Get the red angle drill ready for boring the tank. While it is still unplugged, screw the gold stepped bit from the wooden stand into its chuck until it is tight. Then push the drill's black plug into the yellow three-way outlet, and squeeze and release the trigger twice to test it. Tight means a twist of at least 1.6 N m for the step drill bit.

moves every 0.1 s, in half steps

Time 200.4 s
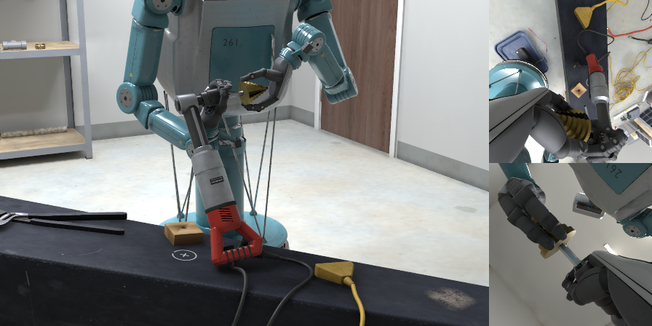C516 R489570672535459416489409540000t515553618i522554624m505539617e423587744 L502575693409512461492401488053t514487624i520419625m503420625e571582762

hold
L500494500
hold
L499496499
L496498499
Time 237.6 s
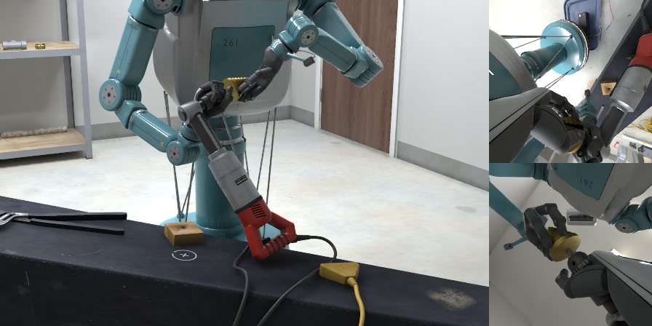C516 R487571674557454432488413548000t540558605i520538581m506537579e412585735 L497574692424536446518432429030t519472623i526436624m503417626e584565745

L484490510498508510500t503457479i494526489m501525494
L487492510497512514500t498486499i495505501m501509500
L487492510494518520500t496527503i499474503m501485500
L486490511494522523500t495541501i500462500m501475499
L491496503494522523500t492546496i498460495m500474498
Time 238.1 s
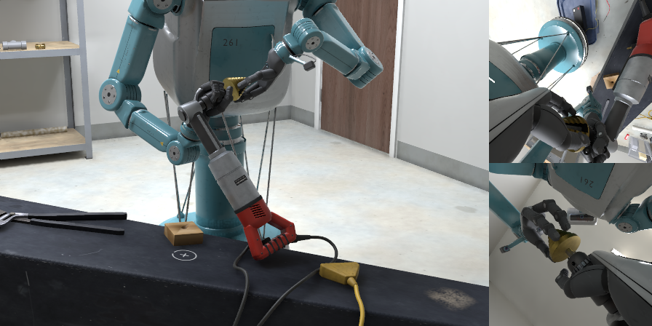C516 R488570674557455432489413548000t540558605i520538581m506537579e413585735 L496573694415525454517431430067t519491627i524412628m504405627e584566747

Rm501505472 L501506496495520521500t495530492m500488498
L506506497494520520500t499509497i498494498
L506506497493520518500t500499500i500498499m500501500
L504504496493522521500t501495502i500499500
L501504496493524521500
